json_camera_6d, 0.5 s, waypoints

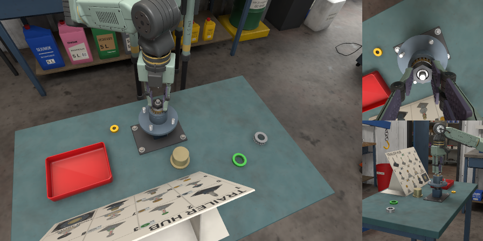R -66 -57 609, -7 58 81, 100 7 3, 29. Base. Camera 642, 7 -58 -81
{"arm": {"position": [-0.066, -0.057, 0.609], "rotation": [0.037, -0.810, 0.586, 0.997, 0.070, 0.035], "gripper": 0.029}, "base": [0.000, 0.000, 0.000]}

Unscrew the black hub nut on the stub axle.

{"arm": {"position": [-0.066, -0.057, 0.609], "rotation": [-0.261, -0.795, 0.548, 0.963, -0.173, 0.207], "gripper": 0.041}, "base": [0.000, 0.000, 0.000]}
